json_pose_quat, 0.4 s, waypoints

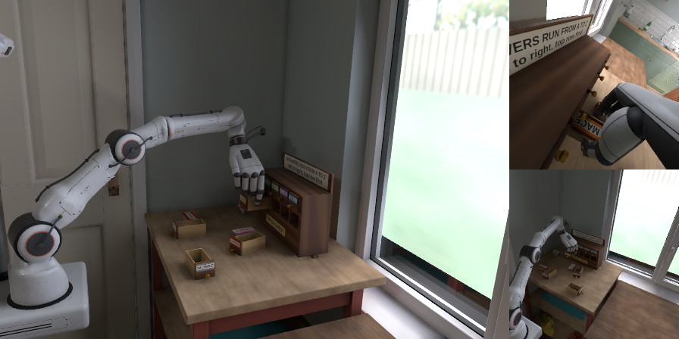R 761 85 133, 10 12 -99, -1 -99 -12, 30, tips 21 32 176, 22 101 178, 9 64 88, -15 61 79, -31 60 72. Base. Camera 193 -1229 600, 39 89 -25, 92 -39 3
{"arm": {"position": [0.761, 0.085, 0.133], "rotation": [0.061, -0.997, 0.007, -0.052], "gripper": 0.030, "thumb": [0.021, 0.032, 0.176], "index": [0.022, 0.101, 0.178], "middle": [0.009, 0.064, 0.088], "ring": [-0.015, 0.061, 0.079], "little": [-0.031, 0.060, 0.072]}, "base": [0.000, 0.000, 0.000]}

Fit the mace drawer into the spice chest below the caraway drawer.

{"arm": {"position": [0.772, 0.085, 0.133], "rotation": [0.062, -0.997, 0.006, -0.053], "gripper": 0.014, "thumb": [0.024, 0.059, 0.170], "index": [0.024, 0.074, 0.171], "ring": [-0.015, 0.062, 0.079]}}
